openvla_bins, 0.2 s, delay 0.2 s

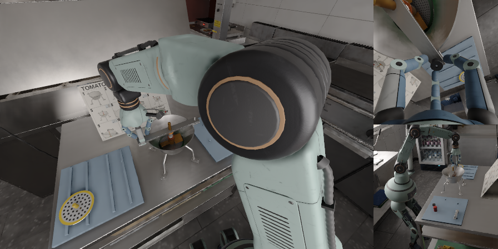R -174 45 545, 0 71 71, -58 58 -57, 36, tips 0 -26 147, 23 13 147, -23 12 147. Base. Camera 632, 0 -70 -71

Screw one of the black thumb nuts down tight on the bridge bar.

128 128 128 127 70 68 65 128 128 128 128 128 128 128 128 128 128 128 128
